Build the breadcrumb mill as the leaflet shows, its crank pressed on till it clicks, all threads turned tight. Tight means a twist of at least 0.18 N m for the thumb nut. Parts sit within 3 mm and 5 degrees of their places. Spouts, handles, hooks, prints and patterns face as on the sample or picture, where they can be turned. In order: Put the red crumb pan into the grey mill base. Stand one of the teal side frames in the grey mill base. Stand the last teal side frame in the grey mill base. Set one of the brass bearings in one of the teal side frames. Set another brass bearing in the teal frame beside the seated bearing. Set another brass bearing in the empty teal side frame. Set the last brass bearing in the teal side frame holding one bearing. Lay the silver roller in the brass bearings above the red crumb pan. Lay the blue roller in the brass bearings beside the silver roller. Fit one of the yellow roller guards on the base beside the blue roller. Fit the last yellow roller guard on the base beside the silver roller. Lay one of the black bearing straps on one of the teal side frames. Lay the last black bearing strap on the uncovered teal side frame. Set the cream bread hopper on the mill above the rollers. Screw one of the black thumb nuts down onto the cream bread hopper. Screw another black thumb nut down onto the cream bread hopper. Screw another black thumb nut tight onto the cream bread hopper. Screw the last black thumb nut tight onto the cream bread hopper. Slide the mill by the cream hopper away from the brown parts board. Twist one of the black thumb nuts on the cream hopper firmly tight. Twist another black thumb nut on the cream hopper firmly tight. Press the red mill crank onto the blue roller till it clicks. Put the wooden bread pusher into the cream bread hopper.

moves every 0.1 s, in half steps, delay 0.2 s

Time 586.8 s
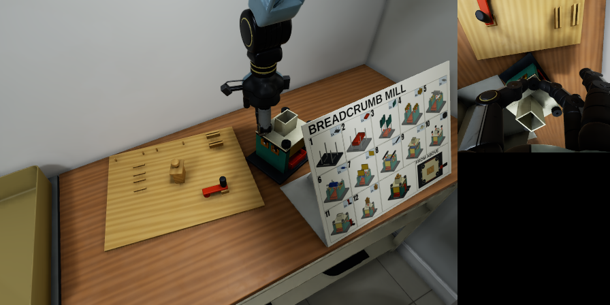C548 R518626389500600505501495600018t500478675i530595676m500519677r470594676e543464320

R501498498500534500500
R501498498500536500500
R501498498500536500500
R501498498498532499500
R501498498498520499500
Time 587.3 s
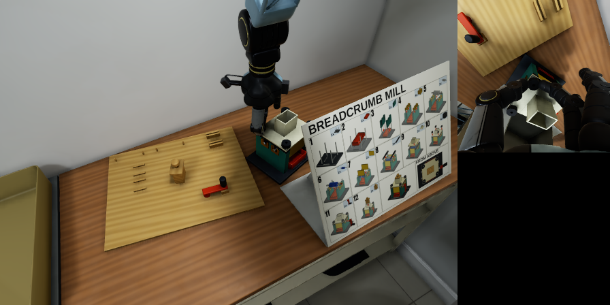C548 R518626389501600505531495595018t500478675i530595676m500520677r470594676e539465317

hold
R500500500500498500500
hold
hold
hold
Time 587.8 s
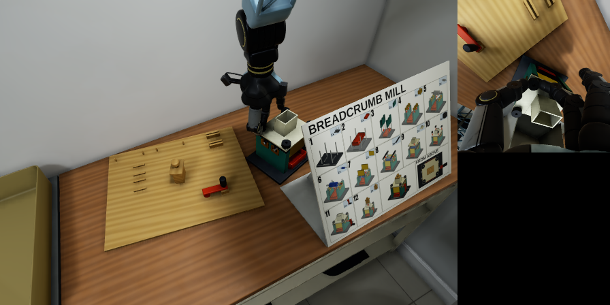C548 R518626389503600505540494591018t500478675i530595676m500519677r470596675e535466316

hold
R500498500499504502500
R500498500499506502500t500527487m500459477
R500500500499508502500
R500500500497508501500
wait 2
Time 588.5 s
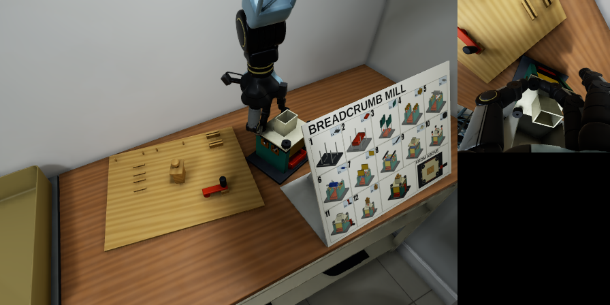C548 R518626389503600506544494590018t500478675i530595676m500519677r470596675e535466316

R500498500499502502500t500521491m500467485r500498501
Rt500507497m500488496r500499500
Rt500499500m500500501r500499500
Rm500500499r500500501
Rm500500499r500500501
Rt500500499m500500499
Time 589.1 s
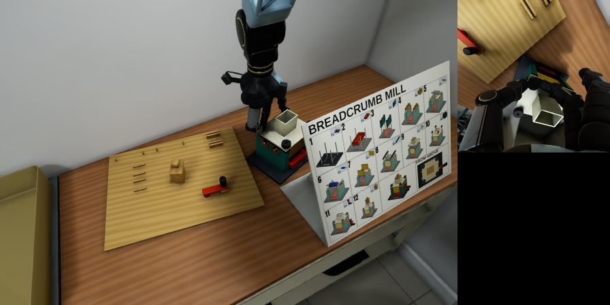C548 R518626389503600505545494589020t500477675i530595676m500520678r470596674e535466316

Rt500498500i500502499m500502500r500501499
Rt500497500r500502498
Rm500502500
Rt500499500
Rt500501500
Rt500501500
Rr500500501
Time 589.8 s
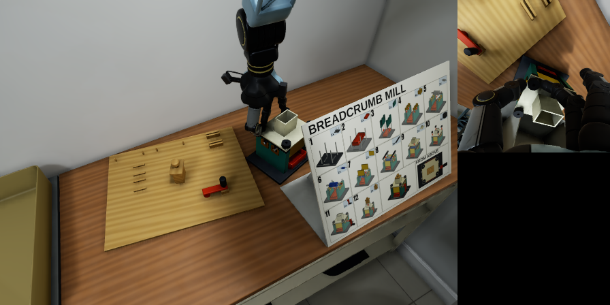C548 R518626389502600505545495589027t500474675i530597675m500524678r470599673e535466316

R500500500500496500500m500499500
R501500498500488500500
R503500499500478500500r500499500
R502500501500470500500
R502500501499466502500t500499500i500508496m500501500r500507496
R501500498499466502500i500518490r500514492
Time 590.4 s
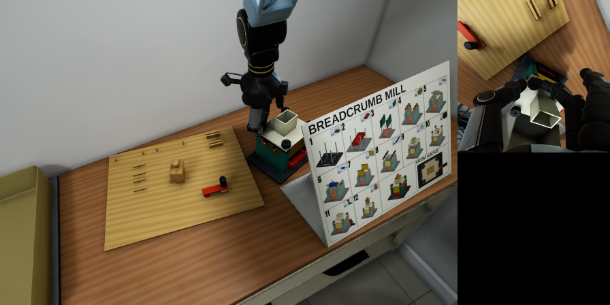C548 R518626389502600505534495594026t500474675i530597675m500524678r470598674e536465317

R503500499500472500500t500498500i500520488m500502500r500520488
R501500498500478500500i500518488r500517489
R500500500500486500500i500512491r500513491
R502500501500492500500i500507494r500507494
Ri500503497
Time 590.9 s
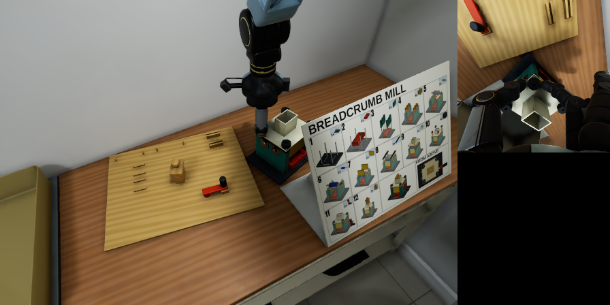C548 R518626389500600505509495600029t500473675i530619662m500525678r470619662e542464319

Ri500502498r500502498
Ri500504496
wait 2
R503500499i500505496
R506500501500498500500
R512498507i500503497
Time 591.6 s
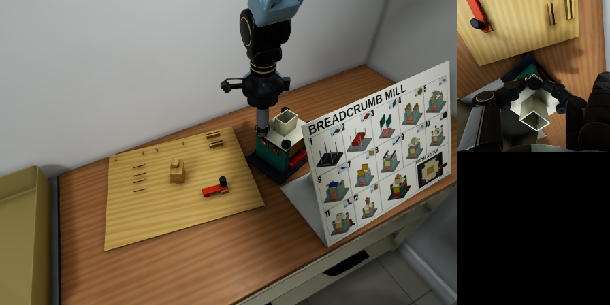C548 R519626389500600505506495600030t500473675i530622660m500525678r470625657e542464320

R511498514
R491500511
R468500508t500500501
R461500514
R470500518t500503500
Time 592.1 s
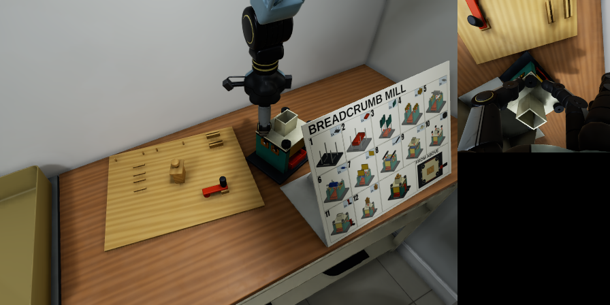C548 R519626390500600505506495600032t500470676i530625657m500525678r470625657e543465321

R486500502
R495500482500500500500
R506500467t500501500
R519500467
R536500479
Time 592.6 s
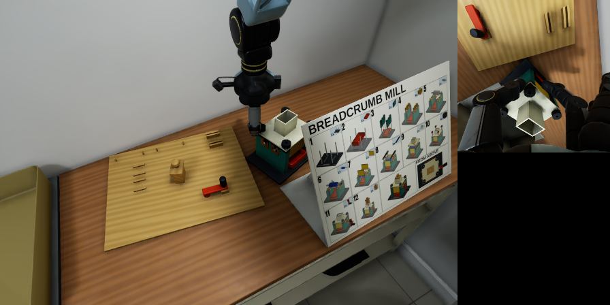C548 R514626390500600505506495600030t500472676i530625656m500525678r470625657e540466320

R542500490
R539500486
R530500482m500495499
R517498496
R506500516m500494499
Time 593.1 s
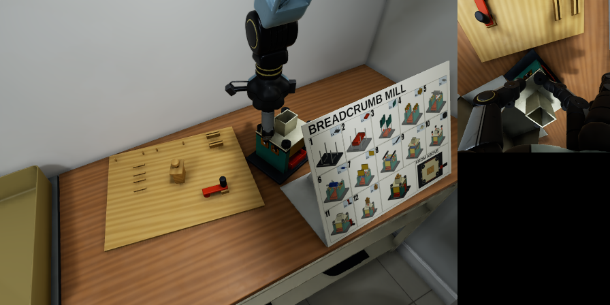C548 R522626385500600505506495600034t500473676i530625656m500529679r470625657e544462318

R493502532m500498500
R481500533
R466498522m500501500
R458500510m500501500
R461500514t500501499
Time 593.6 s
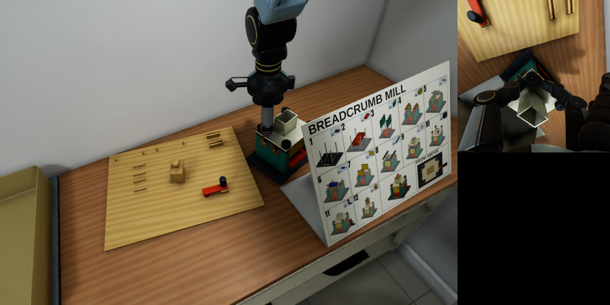C548 R521626390500600505506495600029t500472676i530625656m500525678r470625657e544464320

R472500518t500502499
R485500504
R495500482t500502499
R506500466t500501500
R520498465
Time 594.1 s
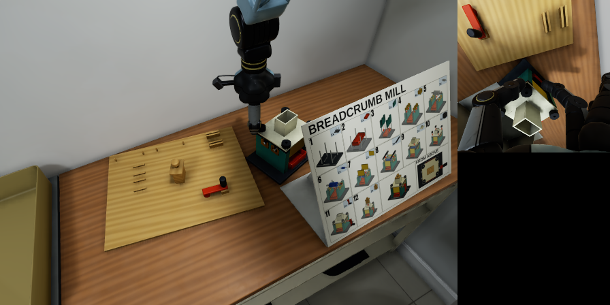C548 R514626392500600505506495600030t500472676i530625656m500525678r470625657e540467321

R534498478
R542500490
R541502487
R530500482m500495499
R517500497m500494499
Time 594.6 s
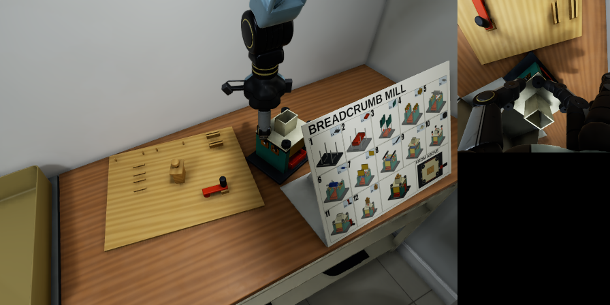C548 R521626386500600505505495600034t500472676i530625656m500530679r470625657e543463318

R506500516m500494499
R493500532m500498499
R480500535m500501500
R466500522
R458500510
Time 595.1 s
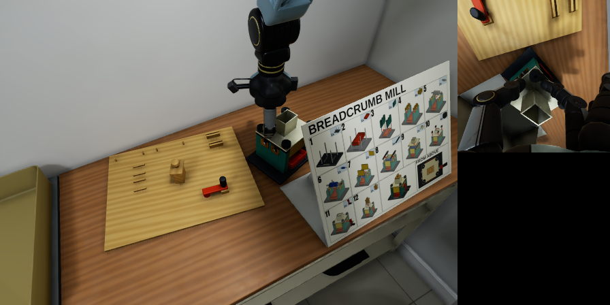C548 R522626389500600505506495600028t500472676i530625656m500524678r470625657e545463320

R461500514
R472500518
R486500502
R495498482t500503499
R506498466t500501499
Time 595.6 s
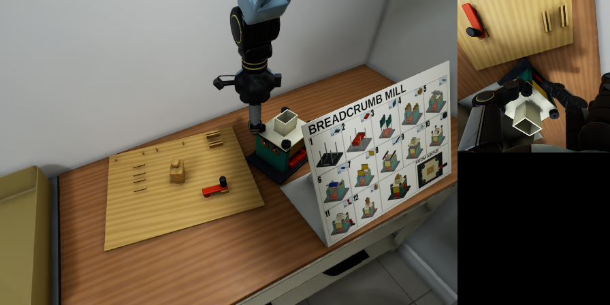C548 R514626393500600505506495600031t500471676i530625656m500525678r470625657e540467321

R520500465
R534500478
R542500490t500499500
R541502487
R530500482m500495499
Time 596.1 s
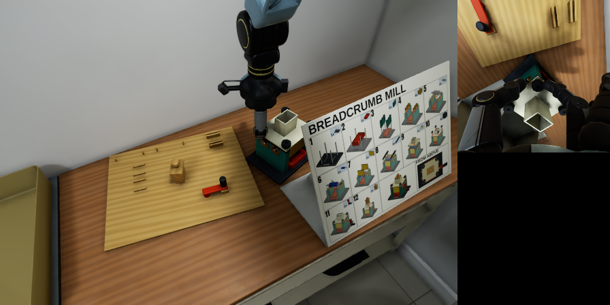C548 R519626386500600505505495600034t500472675i530625656m500530679r470625657e543463318

R512498499m500494499
R498500519m500494499
R481502524
R470500518500498500500
R477498507500484500500m500501500
